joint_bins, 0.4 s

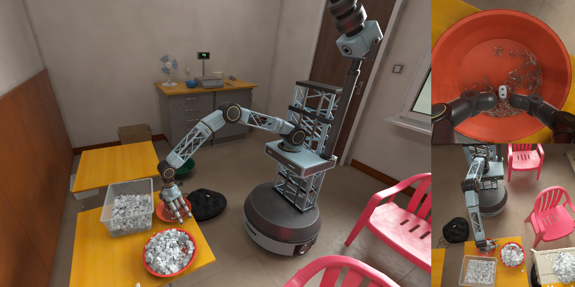R joints 10 64 14 66 -12 53 -106, 902 -17 23, -2 5 -100, -34 94 6, 15, tips 0 -21 157, 30 125 157, 0 18 160, -30 125 157. Torso joints 282. Camera 1100 892 923, -41 -79 -45, -89 45 3

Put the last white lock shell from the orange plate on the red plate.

128 131 128 127 128 126 128 6 128 130 128 128 128 128 128 124 128 128 128 128 128
